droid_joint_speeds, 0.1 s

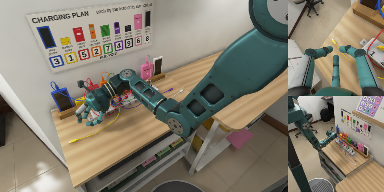R joints -10 12 85 76 -81 86, 471 258 103, 17 60 -78, 17 -80 -58, 22, tips 0 -19 152, 17 10 152, -17 10 153. Torso joints 755. Base. Camera 10 283 592, 61 -42 -67, -55 -83 1

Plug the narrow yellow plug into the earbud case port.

[-0.06, 0.00, -0.58, 0.57, 0.44, -0.08, 0.85, 0.000, 0.000, 0.000, 0.000, 0.000, 0.000, 0.000, 0.000, 0.000, 0.000, 0.000, 0.000, 0.00]
